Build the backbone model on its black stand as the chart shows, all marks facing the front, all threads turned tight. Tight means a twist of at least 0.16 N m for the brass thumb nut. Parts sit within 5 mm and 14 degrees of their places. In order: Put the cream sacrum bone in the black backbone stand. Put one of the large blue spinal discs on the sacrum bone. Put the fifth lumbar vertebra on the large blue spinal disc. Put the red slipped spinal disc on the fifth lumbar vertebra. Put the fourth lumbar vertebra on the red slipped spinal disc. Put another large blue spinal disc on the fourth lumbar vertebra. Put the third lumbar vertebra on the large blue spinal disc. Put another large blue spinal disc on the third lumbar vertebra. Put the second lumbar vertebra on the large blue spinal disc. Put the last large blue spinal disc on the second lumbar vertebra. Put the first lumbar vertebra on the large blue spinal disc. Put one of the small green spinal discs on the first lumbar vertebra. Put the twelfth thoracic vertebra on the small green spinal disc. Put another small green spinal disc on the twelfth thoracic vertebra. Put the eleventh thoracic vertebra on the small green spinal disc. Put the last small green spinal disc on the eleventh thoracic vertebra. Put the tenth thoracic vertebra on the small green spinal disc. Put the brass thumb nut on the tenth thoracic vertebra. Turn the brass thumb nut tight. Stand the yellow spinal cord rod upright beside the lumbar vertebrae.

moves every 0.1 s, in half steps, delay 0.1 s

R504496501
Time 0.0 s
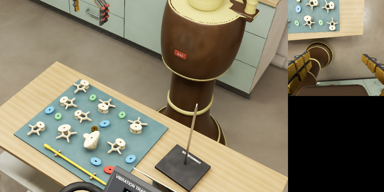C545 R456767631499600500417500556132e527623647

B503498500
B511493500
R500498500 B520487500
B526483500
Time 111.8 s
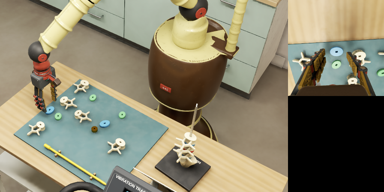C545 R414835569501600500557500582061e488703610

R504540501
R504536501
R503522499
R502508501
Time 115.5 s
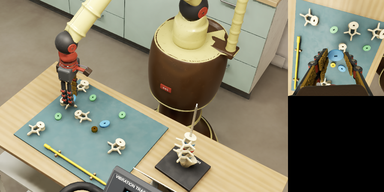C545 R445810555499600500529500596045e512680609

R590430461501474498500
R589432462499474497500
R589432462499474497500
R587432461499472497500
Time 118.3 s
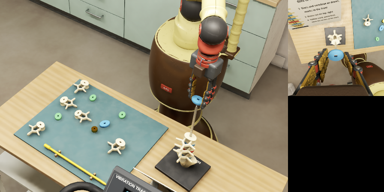C545 R559753504500600501423499564045e565662607

R501514503
R499508504
hold
hold
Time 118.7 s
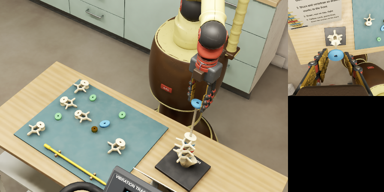C545 R560757504500600500423500564045e565662606

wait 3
R497496505
R496496507
hold
hold
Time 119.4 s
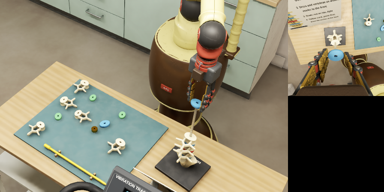C545 R559757505500600500423500564045e565662607

R501510503
R502526504497500501500
R502548504491500506500
R504560505483500515500e512494510
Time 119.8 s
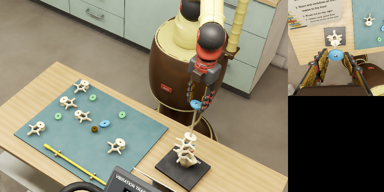C545 R559760504500600499423500564045e566663607

R502574508476500522500e517492518
R503580509470498524500e517494521
R503582509469498523500e518504516
R502580508471498522500e518508505
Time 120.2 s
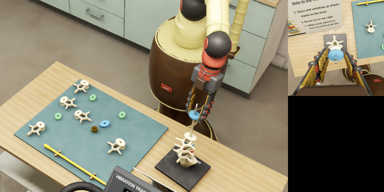C545 R560774505487598485423499564045e568661610

R503578507480500516500e515516484
R503578507487500508500e512520467
R501566506
R501548506
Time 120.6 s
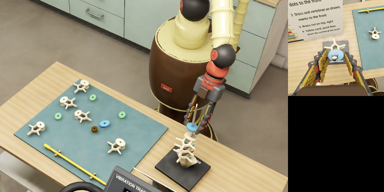C545 R560790506476593472424500564045e571663609

R501532506
R499520504500500500514
R499510504
hold
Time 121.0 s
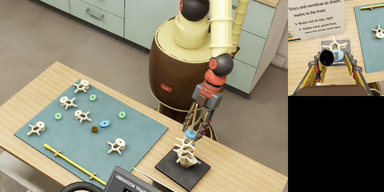C545 R560799506476592471424500564045e572666605

hold
hold
R501496503
hold
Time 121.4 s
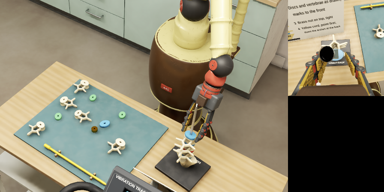C545 R560799506475592471423500564057e572666605

hold
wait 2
R507492512
R515486524
R531474544
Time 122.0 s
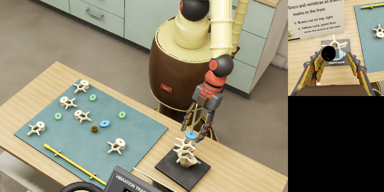C545 R561799506476592471424500564059e572666605

R542468561
R531476573501498498500
R505492577505498496500
R469514577510500492500
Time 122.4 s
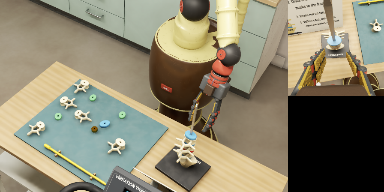C545 R568795517476592470423500564059e573662616

R440532573514500490500
R420542568515496488500
R414542556514490490503
R408542543513482492500
